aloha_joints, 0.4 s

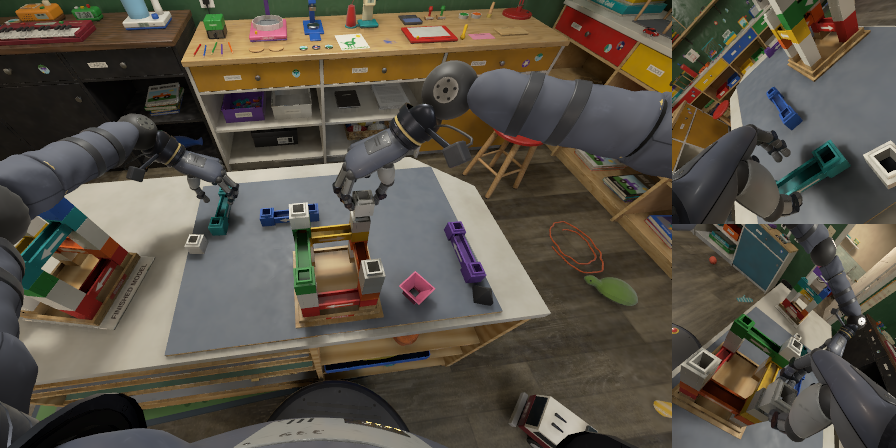R joints 96 34 -96 98 120 -58 -46, 472 -22 224, 0 2 -100, -19 98 2, 30, tips 15 24 124, 24 69 125, 6 69 125, -10 43 56, -22 42 50. L joints 76 48 -93 52 130 -71 -92, 594 349 69, 0 0 -100, -11 99 0, 48, tips 15 -15 124, 24 -78 126, 7 -79 125, -10 -40 66, -21 -39 59. Torso joints 627. Base. Head 4 53. Camera 124 5 610, 60 4 -80, 7 -100 0
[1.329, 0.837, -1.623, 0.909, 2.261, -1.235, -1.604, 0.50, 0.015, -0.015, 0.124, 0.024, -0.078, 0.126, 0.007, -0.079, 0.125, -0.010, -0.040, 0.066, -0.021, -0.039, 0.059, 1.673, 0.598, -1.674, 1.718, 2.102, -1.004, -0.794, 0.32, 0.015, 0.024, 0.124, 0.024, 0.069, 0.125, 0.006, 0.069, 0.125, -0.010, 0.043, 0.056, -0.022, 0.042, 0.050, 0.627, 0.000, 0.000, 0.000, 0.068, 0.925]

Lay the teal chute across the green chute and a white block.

[1.253, 0.795, -1.598, 0.834, 2.264, -1.207, -1.659, 0.34, 0.015, -0.022, 0.124, 0.024, -0.068, 0.126, 0.006, -0.069, 0.125, -0.010, -0.040, 0.066, -0.021, -0.039, 0.059, 1.651, 0.591, -1.693, 1.717, 2.085, -0.977, -0.803, 0.16, 0.017, 0.046, 0.117, 0.023, 0.058, 0.122, 0.006, 0.059, 0.121, -0.010, 0.043, 0.056, -0.022, 0.041, 0.051, 0.626, 0.000, 0.000, 0.000, 0.065, 0.925]
